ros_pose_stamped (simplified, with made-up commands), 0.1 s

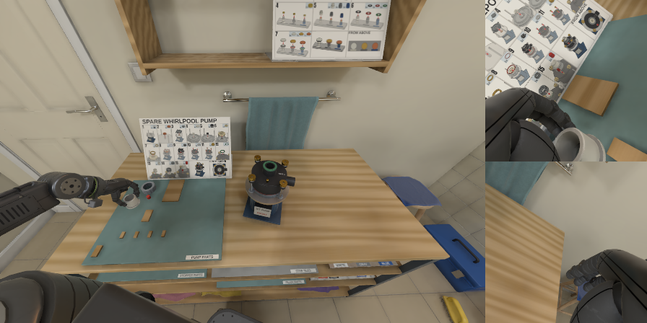R 418 -383 383, 0 0 -100, 100 0 0, 81, tips 13 -10 103, 18 89 104, 3 90 105, -11 90 102, -24 88 86. L 336 526 119, -1 0 -100, -100 9 1, 33, tips 13 -16 104, 20 -61 105, 5 -61 105, -9 -35 47, -18 -35 42. Base. Head 18 42. Camera 131 26 617, 71 23 -67, 31 -95 0
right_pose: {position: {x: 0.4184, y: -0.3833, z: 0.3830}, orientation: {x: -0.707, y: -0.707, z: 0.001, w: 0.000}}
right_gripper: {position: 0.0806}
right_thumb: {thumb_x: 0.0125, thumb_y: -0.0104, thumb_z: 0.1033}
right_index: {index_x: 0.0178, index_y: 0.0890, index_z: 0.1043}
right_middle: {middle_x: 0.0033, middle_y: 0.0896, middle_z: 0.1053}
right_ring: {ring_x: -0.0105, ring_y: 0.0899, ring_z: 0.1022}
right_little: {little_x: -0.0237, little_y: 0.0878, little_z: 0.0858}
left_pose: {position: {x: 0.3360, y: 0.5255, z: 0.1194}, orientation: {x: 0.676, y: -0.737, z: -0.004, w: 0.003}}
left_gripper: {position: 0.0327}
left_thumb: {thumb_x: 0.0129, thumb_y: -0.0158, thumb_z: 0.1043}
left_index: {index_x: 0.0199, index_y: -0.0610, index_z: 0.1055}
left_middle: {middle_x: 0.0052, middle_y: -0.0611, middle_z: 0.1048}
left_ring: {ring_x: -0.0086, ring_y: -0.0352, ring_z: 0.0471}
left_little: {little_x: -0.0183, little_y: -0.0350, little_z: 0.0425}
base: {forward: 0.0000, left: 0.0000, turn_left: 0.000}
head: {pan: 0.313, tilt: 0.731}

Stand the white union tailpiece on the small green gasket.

right_pose: {position: {x: 0.4181, y: -0.3835, z: 0.3830}, orientation: {x: -0.707, y: -0.707, z: 0.000, w: 0.001}}
left_pose: {position: {x: 0.3960, y: 0.4811, z: 0.1482}, orientation: {x: 0.656, y: -0.755, z: -0.002, w: 0.000}}
left_gripper: {position: 0.0179}
left_thumb: {thumb_x: 0.0137, thumb_y: -0.0267, thumb_z: 0.1023}
left_index: {index_x: 0.0191, index_y: -0.0546, index_z: 0.1044}
left_middle: {middle_x: 0.0052, middle_y: -0.0548, middle_z: 0.1031}
left_ring: {ring_x: -0.0084, ring_y: -0.0349, ring_z: 0.0474}
left_little: {little_x: -0.0180, little_y: -0.0350, little_z: 0.0423}
